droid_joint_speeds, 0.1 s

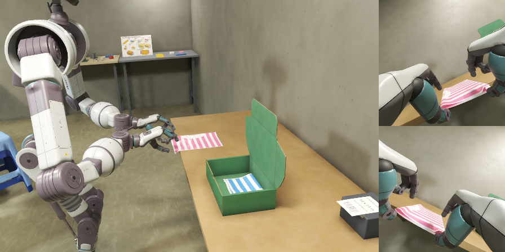R joints 23 39 -65 122 -62 -61 95, 505 -23 30, 71 17 -69, 70 0 72, 32, tips 21 22 153, 21 94 154, 9 54 93. L joints 5 42 -42 125 -64 -45 95, 500 110 36, 71 -18 -68, -70 0 -72, 38, tips 21 -18 153, 22 -98 155, 9 -55 93. Torso joints 521. Base. Camera 406 -1452 666, 13 93 -36, 99 -15 -5

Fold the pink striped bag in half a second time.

[-0.07, -0.11, -0.15, -0.57, -1.23, -0.12, 0.92, 0.73, 0.000, 0.000, 0.000, 0.000, 0.000, 0.000, 0.000, 0.000, 0.000, -0.05, -0.09, -0.10, -0.55, -1.67, -0.11, 1.35, 0.68, 0.000, 0.000, 0.000, 0.000, 0.000, 0.000, 0.000, 0.000, 0.000, 0.003, 0.000, 0.000, 0.00]
